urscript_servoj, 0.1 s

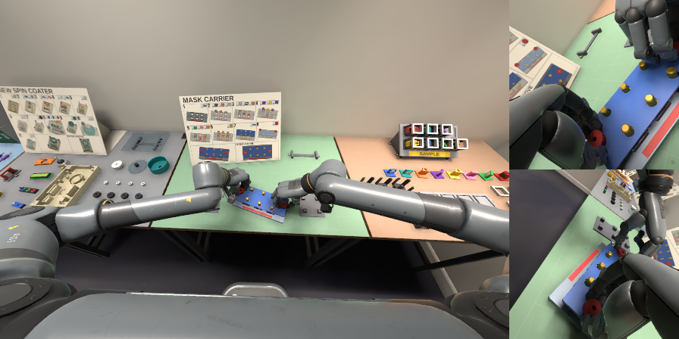R joints 36 70 -63 129 73 -42 -18, 419 -101 42, -1 0 -100, 19 98 -1, 18, tips 17 31 122, 25 66 124, 6 65 124, -13 41 63. L joints 33 58 -66 124 26 -52 45, 477 68 44, 0 1 -100, -80 61 0, 20, tips 17 -30 122, 25 -66 124, 6 -66 124, -13 -40 66. Torso joints 720. Base. Camera 126 2 619, 62 2 -78, 3 -100 0
servoj([0.6219, 1.2222, -1.1024, 2.2443, 1.2724, -0.7382, -0.3199]) # right
rq_move(208) # right
set_thumb([0.017, 0.031, 0.122]) # right
set_index([0.025, 0.066, 0.124]) # right
set_middle([0.006, 0.065, 0.124]) # right
set_ring([-0.013, 0.041, 0.063]) # right
servoj([0.5823, 1.0083, -1.1590, 2.1693, 0.4593, -0.9129, 0.7817]) # left
rq_move(203) # left
set_thumb([0.017, -0.030, 0.122]) # left
set_index([0.025, -0.066, 0.124]) # left
set_middle([0.006, -0.066, 0.124]) # left
set_ring([-0.013, -0.040, 0.066]) # left
set_torso([0.720])
set_base([0.000, 0.000, 0.0000])

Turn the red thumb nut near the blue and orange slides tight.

servoj([0.4197, 1.2006, -1.0396, 2.3220, 0.7618, -0.7391, 0.2488]) # right
rq_move(247) # right
set_thumb([0.019, 0.047, 0.117]) # right
set_index([0.024, 0.057, 0.122]) # right
set_middle([0.006, 0.054, 0.120]) # right
set_ring([-0.013, 0.041, 0.061]) # right
servoj([0.7403, 1.0963, -1.2490, 2.1367, 0.8337, -0.6934, 0.3288]) # left
rq_move(247) # left
set_thumb([0.018, -0.046, 0.117]) # left
set_index([0.024, -0.059, 0.122]) # left
set_middle([0.006, -0.057, 0.121]) # left
set_ring([-0.013, -0.040, 0.063]) # left
set_torso([0.722])
set_base([0.000, 0.000, 0.0001])
